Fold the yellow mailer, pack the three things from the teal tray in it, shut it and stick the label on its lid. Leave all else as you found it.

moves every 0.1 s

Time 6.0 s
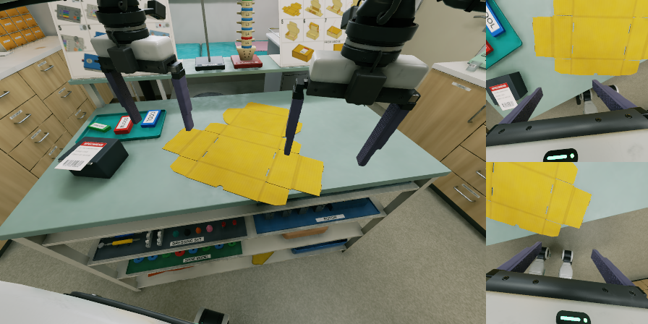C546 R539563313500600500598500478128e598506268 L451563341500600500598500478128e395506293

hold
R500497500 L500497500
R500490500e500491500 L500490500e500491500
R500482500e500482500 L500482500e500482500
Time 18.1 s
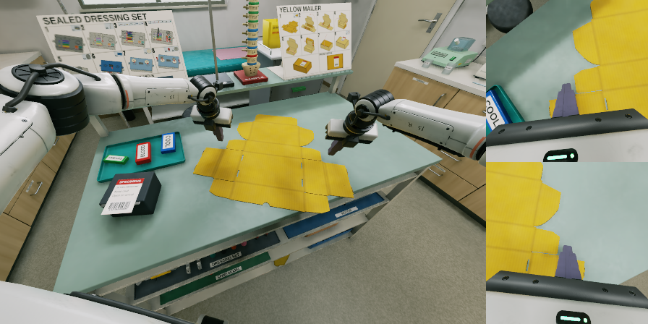C546 R583617374508592539598500481000e597540277 L477617396508592539598500480000e426534313

R499519508 L502520507
R499516503 L501516504
R500511501 L501511501
R500506501 L500507500
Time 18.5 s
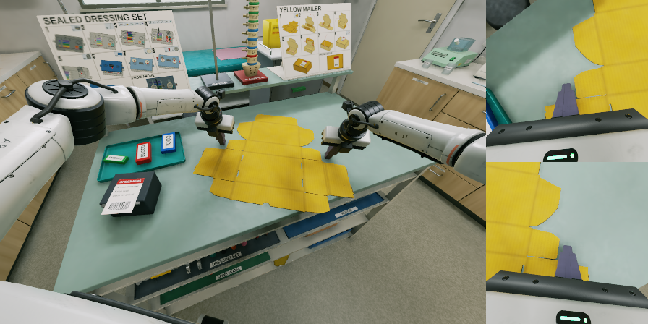C546 R583624376508591540598500481000e594545279 L478624398508591540598500480000e430539314

R500506501
hold
hold
R499504496 L499505495
R497503489 L497504489
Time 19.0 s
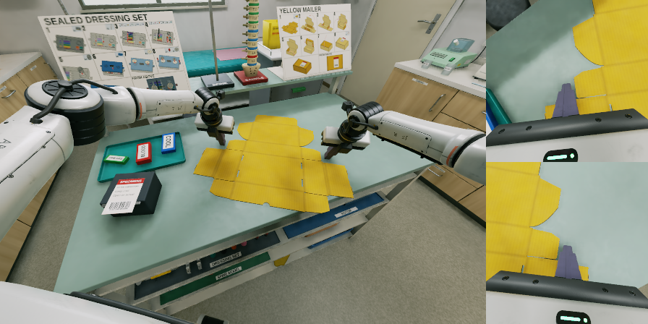C546 R583624376508591540598500481000e595545278 L478624398508591541598500480000e429539314

R495502479496500500500 L495503478496500501500
R493502471492500501500 L493502470493500502500
R493502469489500502500 L493502469490500502500
R493502470488500503500 L493502469488500502500
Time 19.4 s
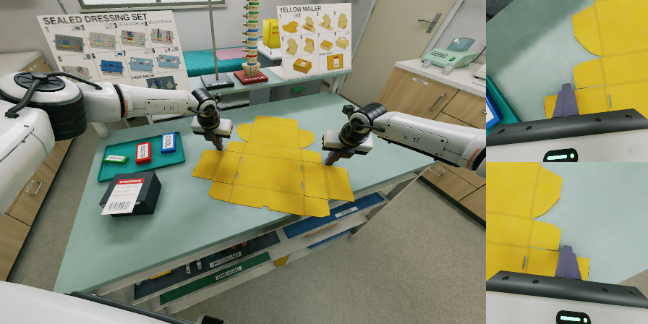C546 R581624366507594532598499481000e600542275 L476624387507594533598500480000e423536313

R494502470488500503500 L494503470487500502500e498493499
R494502470488500503500 L494502471487500502500e500494500
R494502470487500502500 L494503470488500503500e499499500
R494502472488500502500 L494502471488500503500
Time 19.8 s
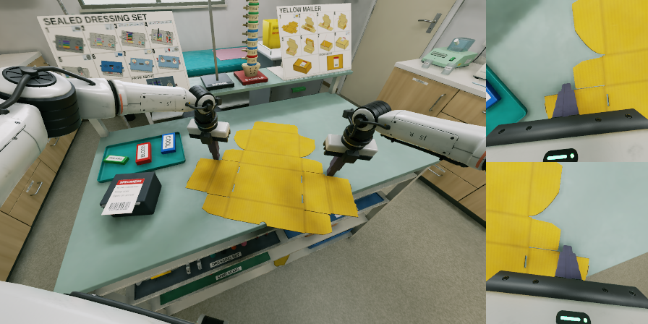C546 R578625353503599515598500480000e601541274 L473625375503599516598500480000e422534313

R495501476489500502500 L495502473488500502500
R496499482491500502500 L496502478491500502500
R496492497495500501500 L498502489495500501500
R494485511 L500501499
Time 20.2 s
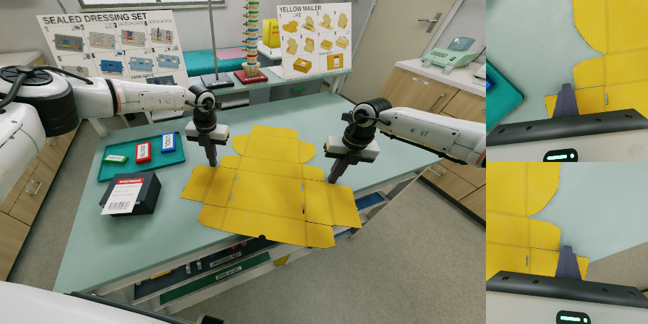C546 R576623346501600502598500481000e600540275 L471625366501600503598500480000e421534313

R480486517 L501501504499500500500
R465492516 L502500507
R455496514 L503500509
R450499513 L503500508
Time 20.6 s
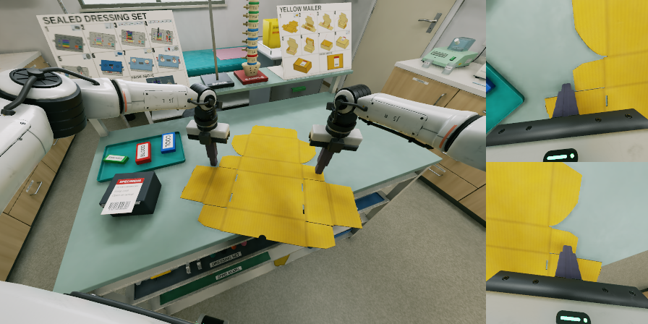C546 R563619353501600502598500481000e588540282 L472625368500600502598500480000e424535313

R449501512500500500500 L502500508
R454503511 L502499507
R467510508 L503500506
R480516504 L504500504
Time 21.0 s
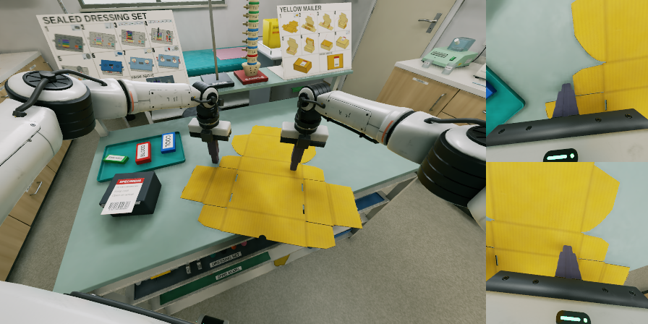C546 R543621357501600501598500480000e570542287 L473625371501600502598500480000e427536314

R491516502 L506501502
R498513501 L508502500
R500509501 L508501499
L507500500
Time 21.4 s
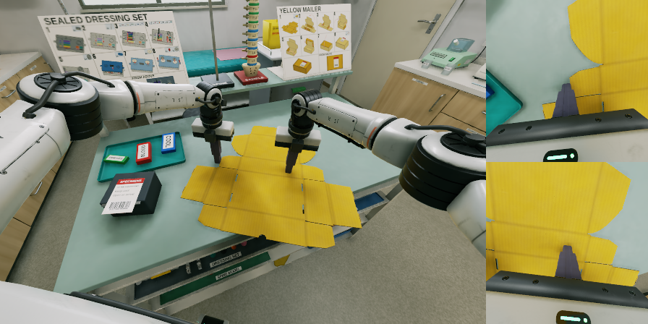C546 R541624358501600502598500480000e567545288 L475625371500600502598500480000e430536315

R500509501 L507495500
L508489499
L511482498499500499500
L515478497499500498500
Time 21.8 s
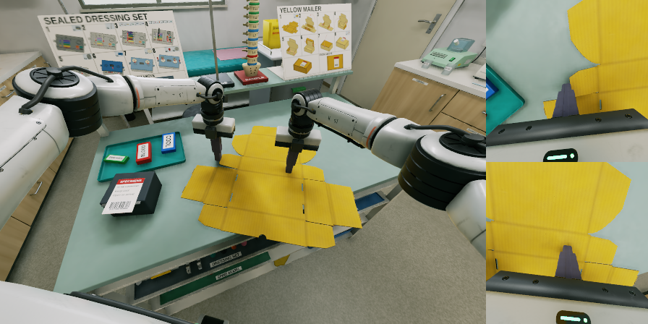C546 R542624358501600501598499480000e567545288 L476620371499600502598502481000e430534315

L520478496499500494500
L524483495498501489500
L526492494496501482500
L527500494494501476500
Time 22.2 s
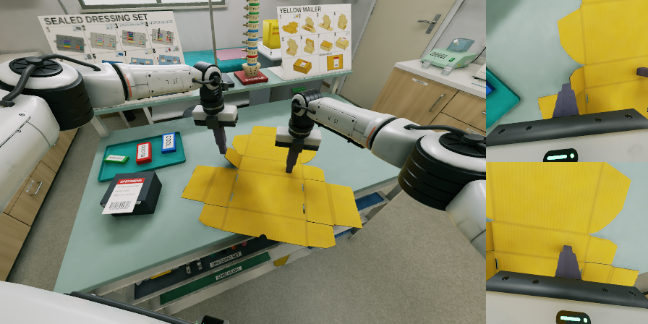C546 R542624358501600502598499480000e567545288 L484612370513599500597487481000e427532314

L525504496495500476500
L526502497496500480500
L531505495498500488500
L535510495499500494500e515505503
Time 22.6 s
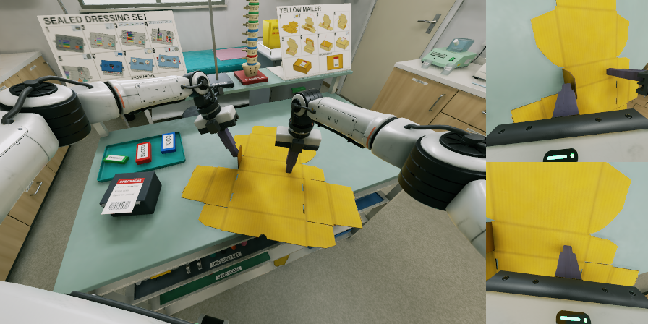C546 R542624358501600502598499480000e567545288 L496613367540591494590460482000e423540313

L533514494e520505504
L529516495
L523516497
R500507501 L518515498
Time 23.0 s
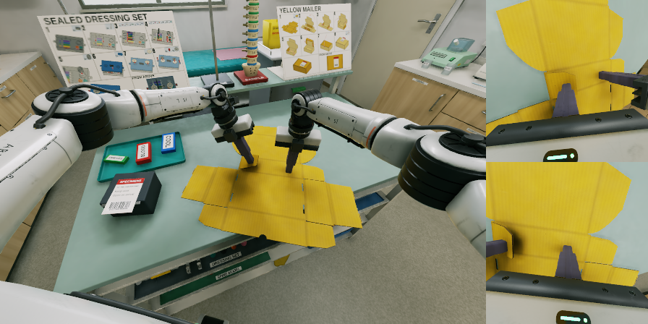C546 R541624358501600502598499480000e567545288 L508619365542591494589458482000e431543315

R502500500 L511516499
R508491499 L505515500
R522486497 L502513500
R535488495 L501513499
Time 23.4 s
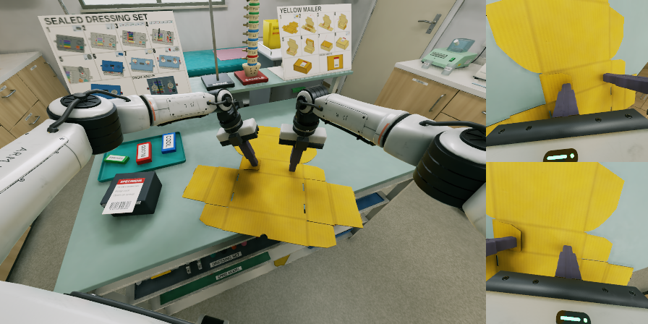C546 R546621357501600502598500481000e573542287 L511622365542590494589457482000e434545315

R545495493e539489489
R551498492
R552501491
R549503491
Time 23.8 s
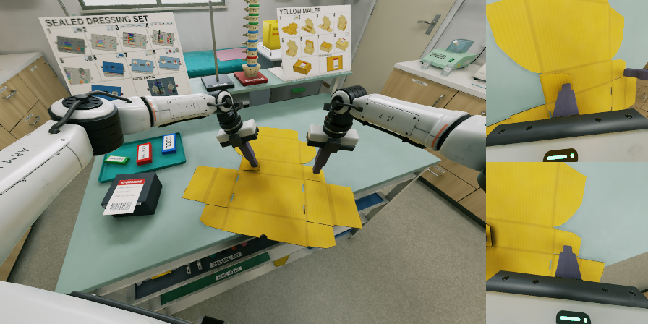C546 R567620353501600503598500481000e590540282 L511623365542590494589457482000e434545315

R536509494
R520516497
R508516500
R502512501
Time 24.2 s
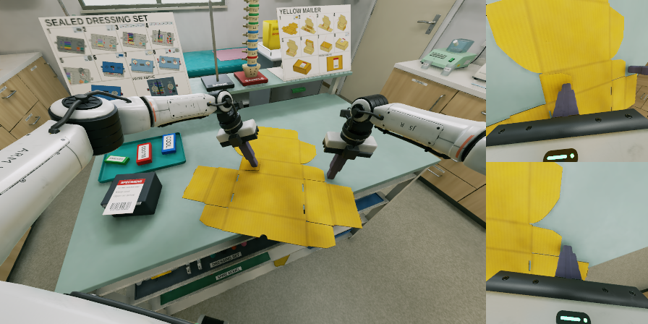C546 R577625351500600502598500481000e596542278 L511623365542590494589457482000e434545315

hold
hold
R500502502
hold
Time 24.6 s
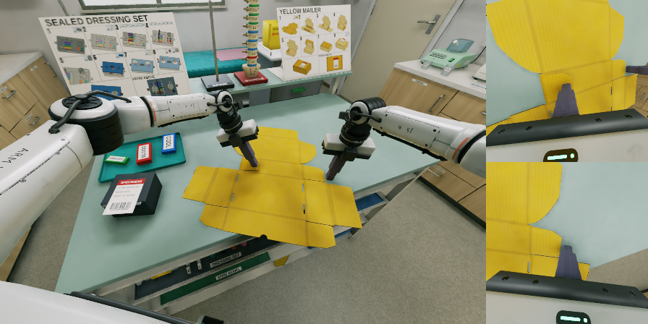C546 R577626351501600502598500481000e595543279 L511623365542590494589457482000e434545315

hold
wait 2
R501503502
hold
hold
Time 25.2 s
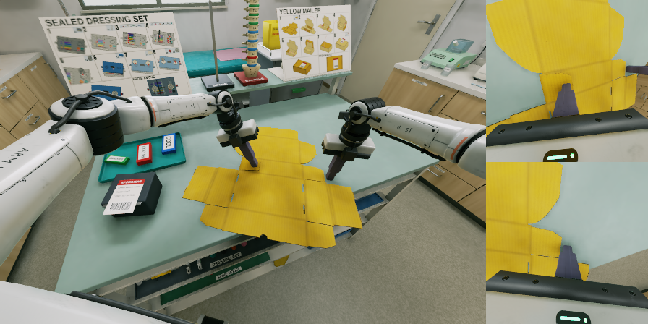C546 R577626351501600502598500481000e595543279 L511623365542590494589457482000e434545315

R499504504
R498503506501500500500
R494503507
R492503507501500500500
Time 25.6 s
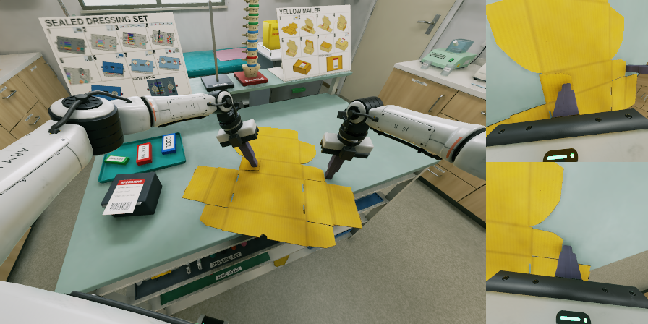C546 R576626353501600503598500480000e594543280 L511623365542591494589458482000e434545315

R492502505
R494500503
R493494503
R492486504
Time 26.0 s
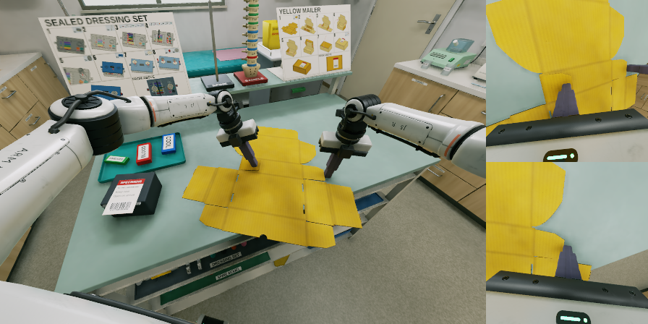C546 R575624353502600503598498480000e592543280 L511623365542591494589458482000e434545315

R488480504
R483478505501499503500
R478481505502499508500
R474487505503499515500
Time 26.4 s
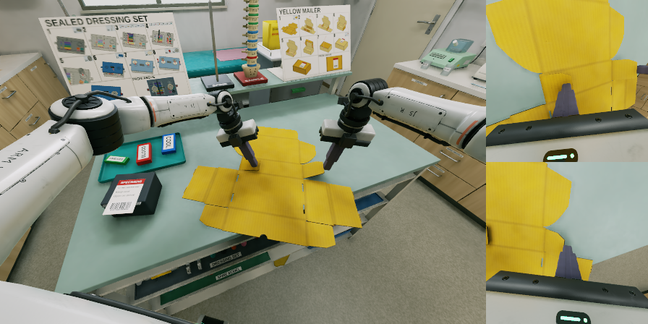C546 R571614354496600505598505480000e593538280 L511623365542591494589458483000e434545315

R473496505504499521500
R472504506504499525500
R476503507504500522500
R473503508503501517500
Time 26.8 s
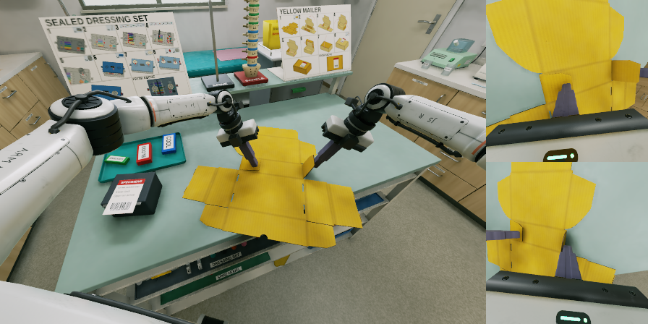C546 R559614356465593510592536482000e599543276 L511623365542591494589458483000e434545315

R468508508502500510500
R467513508
R469515508500500501500
R473515507
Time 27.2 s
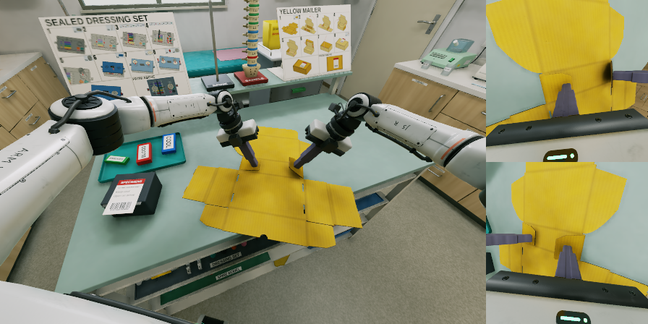C546 R546619359459591511589542483000e593548279 L511623365542590494589457483000e434545315

R479515505
R485515504
R492511503
R497506502
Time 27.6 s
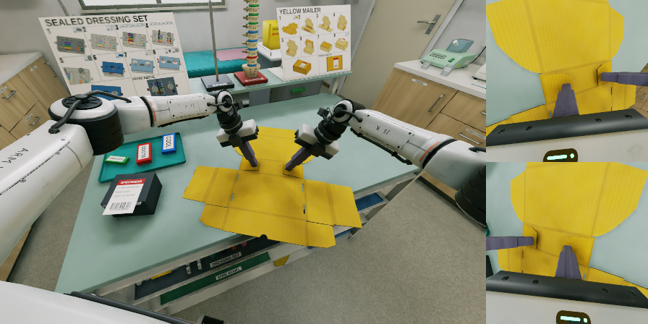C546 R540623360460591512589542483000e588550281 L511623365542591494589458483000e434545315

hold
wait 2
R500500501 L500508500
R503494500 L498502500
R507483499 L494490502
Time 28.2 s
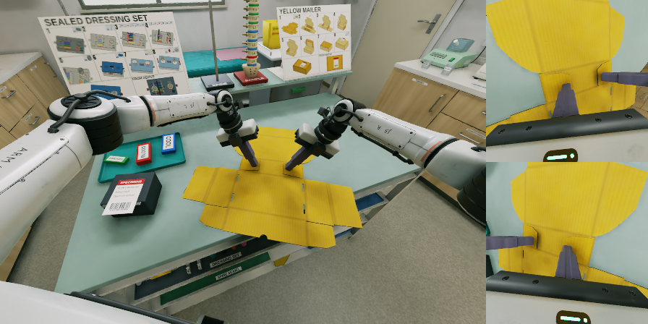C546 R541621359460591511589542483000e589550280 L511622364542591494589457483000e434544314

R510472498500500500540 L491477503
R506468496500500500540 L491466501
R502469495500500500540 L492463497
R499478492500500500540 L488465489501500500500
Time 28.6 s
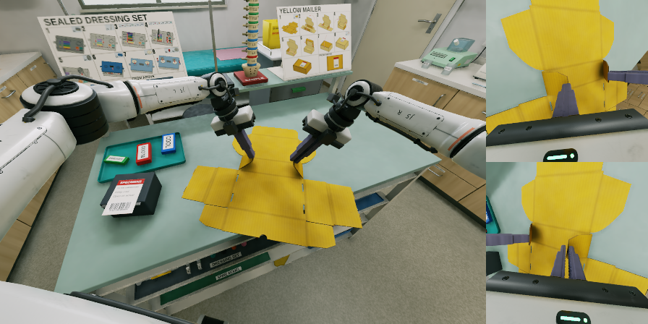C546 R543608358460591512589542483019e594543279 L507610364542591494589458482000e428538314

R497487488500500499540e512489494 L483469479502499500500
R496496486499500496540e507489497 L479480472505498501500e457478487
R494503485498500493531 L478491466508497502500
R493510484496500490500 L478498461511495502500
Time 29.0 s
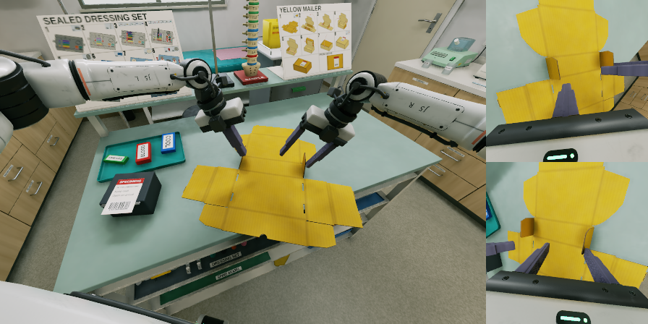C546 R541605352465593511591536482090e597538277 L499599353541591503590461482000e410528308

R492515483496499486500 L479502457513495501500
R492518481496499484500 L485505453512496501500
R492519480495500483500 L493510450509497501500
R493520483495500485500 L503514449505498501500
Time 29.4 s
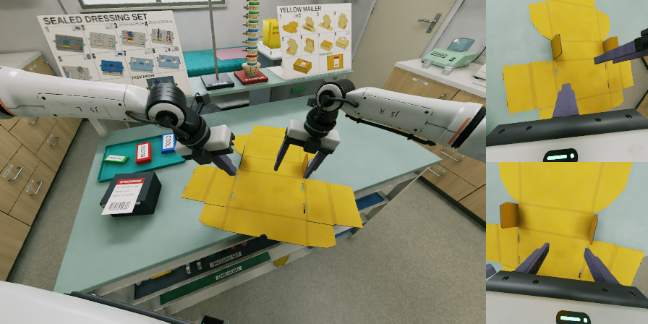C546 R538612344487599504597513481090e590535281 L492601333538589523592465482000e395524300

R494521486497500488500 L510518448
R496522491498500492500 L515521447e516505512
R498523496 L516521447e522508515
R500522499 L515521449e528515517
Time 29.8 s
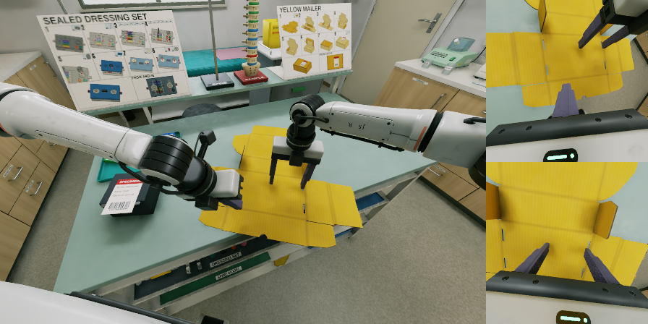C546 R536621340500600500598500481090e583538284 L497609310538589525592466482000e401526304

R501519500 L515521453e532518519
R500514500 L516523463
R500517500 L515528476
R500518500 L512527487
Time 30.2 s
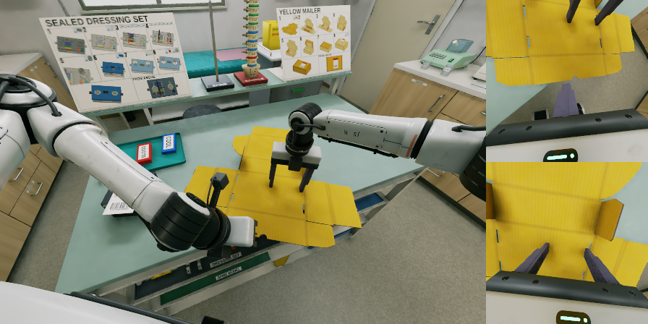C546 R536625340500600501598500481090e583540285 L504621294538589525592466482000e416537312

L508519494
L505511498
hold
L500501502
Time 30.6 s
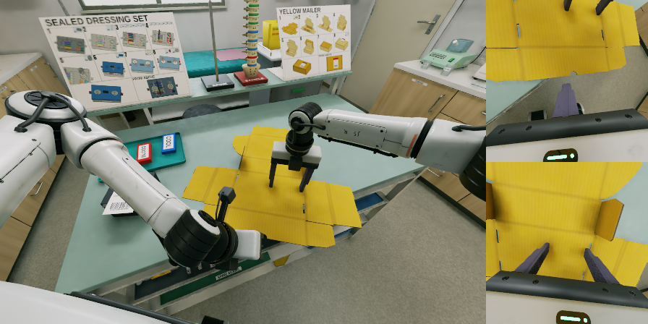C546 R536625340500600500598500481090e583540285 L507626291538589525592466482000e420543313

hold
hold
hold
hold
L500501504
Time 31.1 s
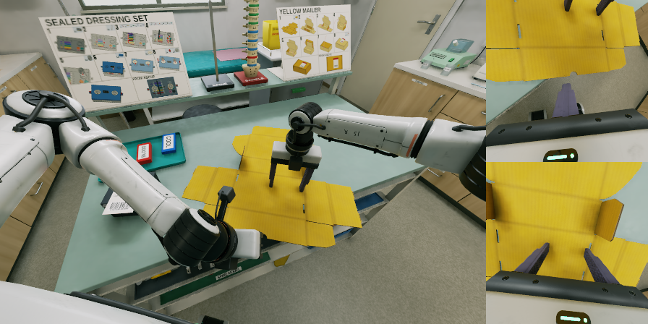C546 R536625340500600500598500481090e583540285 L506626292538589524592466482000e420542313

hold
hold
hold
L500508504
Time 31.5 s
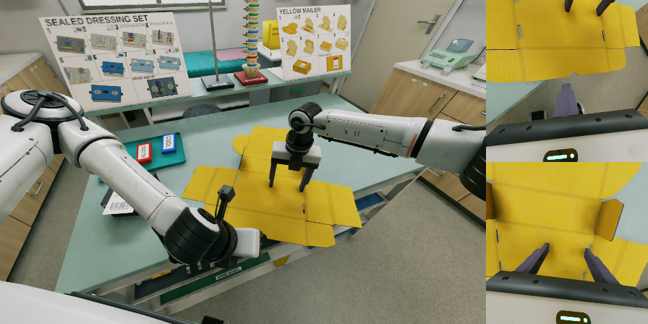C546 R536625340500600500598500481090e583540285 L506626292538589525592466482000e420542313

L500514506
L500515510
L501513513
L501504514
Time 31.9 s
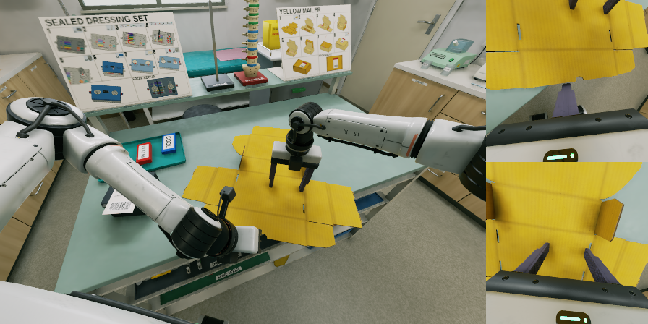C546 R536625340500600500598500481090e583540285 L506632296538589524592466482000e419545312

L501493513
L501485510
L502481510e498481501
L503479512
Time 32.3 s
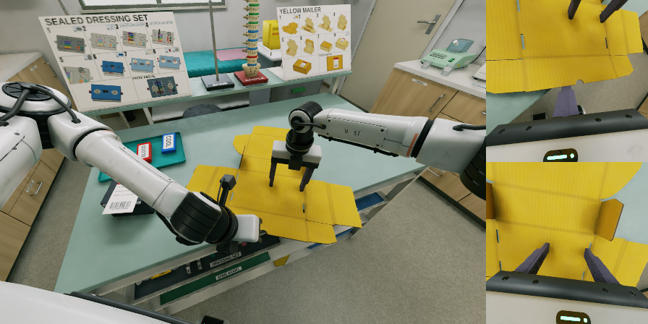C546 R536624341500600501598500480090e583539285 L506625299537590523592466482000e417539312

L504479515
L504480518502499499500
L503481520504498499500
L500481523507497498500
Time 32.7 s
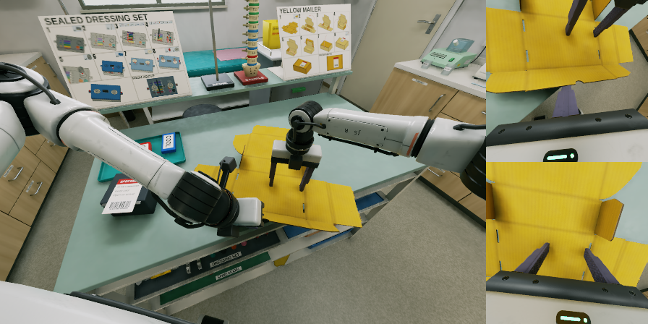C546 R536624341500600501598500480090e583540285 L507616304538589527592466482000e415532312

L497482525509496498500
L500484528
L506489530501500500500
R500518498499498500500 L509495533496501501500e500487499
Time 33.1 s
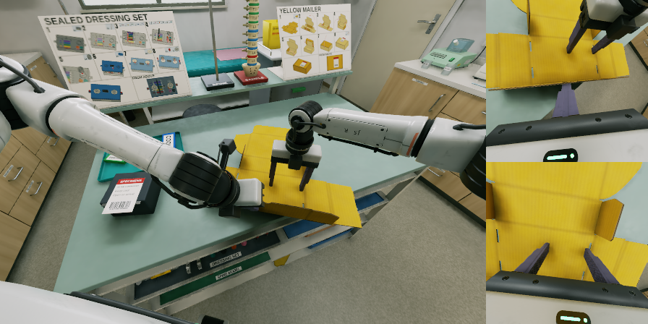C546 R536624341500600501598500479090e583540285 L508610315538587531592466482000e413528310

L510502533492502501500
L510508530492503501500
L508515525493503501500
L505520519496502501500
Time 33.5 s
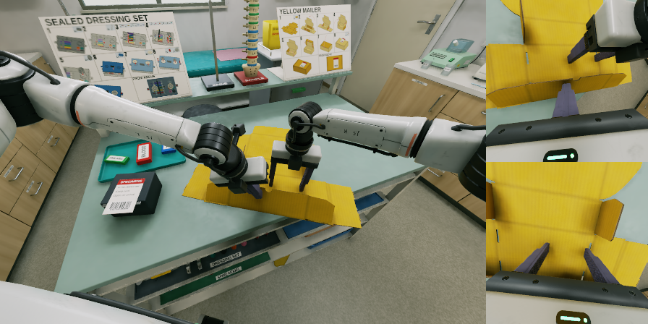C546 R536625341500600501598500479090e583540285 L512614326538591520592466482000e416527311

L504523513
L503524509
L502526508
L502525506
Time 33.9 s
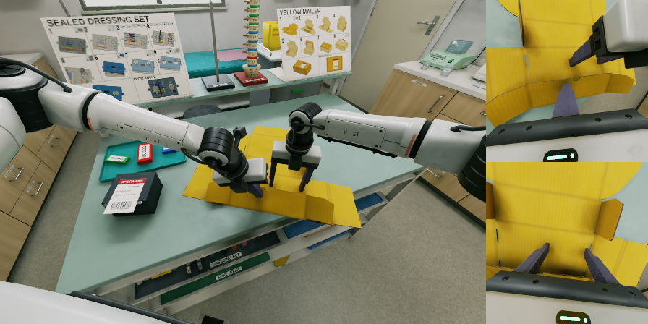C545 R537625342500600501598500479090e583540285 L513618329539590521592465481000e417530313

hold
hold
hold
hold
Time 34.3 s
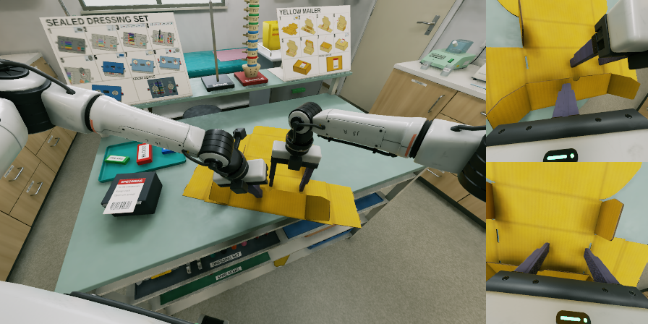C546 R536625341500600501598500479090e583540285 L513619330538590522592465481000e417531312

hold
L501514500497500501500
L501511499
hold
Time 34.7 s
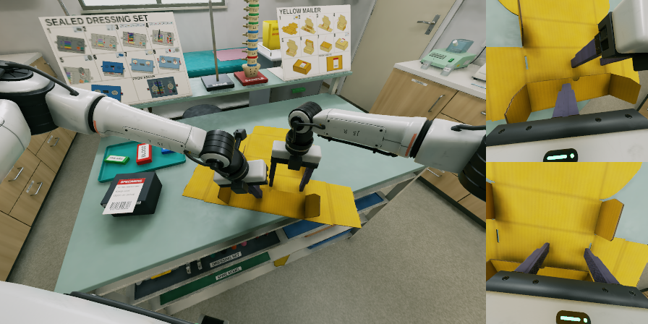C546 R536625341500600501598500479090e583540285 L513620330538590521592466482000e418532312

hold
hold
hold
hold
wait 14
